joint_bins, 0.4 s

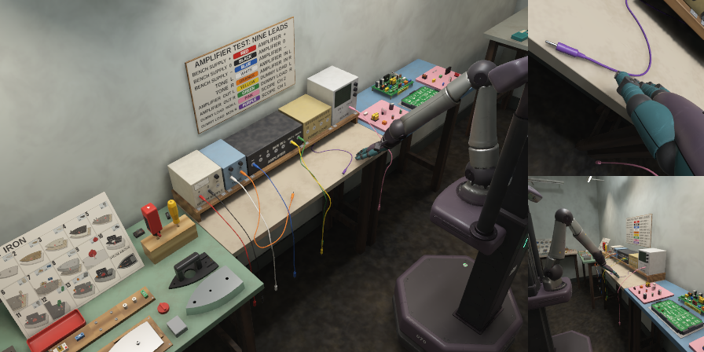R joints 22 20 42 123 -55 24 62, 450 98 813, -17 0 -98, 98 1 -17, 28, tips 55 104 75, 26 140 101, 5 153 102, -17 143 100, -40 123 85. Torso joints 547. Base. Camera -464 1393 2113, 60 -46 -65, -65 -76 -6

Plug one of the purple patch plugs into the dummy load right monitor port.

158 115 160 122 166 143 91 76 128 128 128 128 128 128 128 128 128 128 128 128 128 128 128 127 128 128 128
